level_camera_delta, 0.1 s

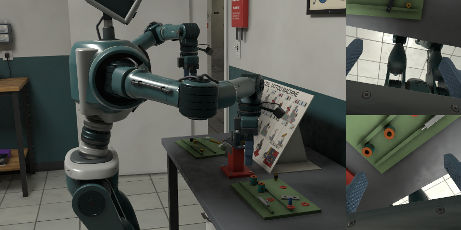R 215 397 1221, -1 100 -1, -20 -1 -98, 110. L 58 257 1639, -1 100 -1, 17 0 -99, 110. Base. Camera 1379, -1 22 98, 100 3 0

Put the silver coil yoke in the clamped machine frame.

R500500500500500500500 L488546532500500500500
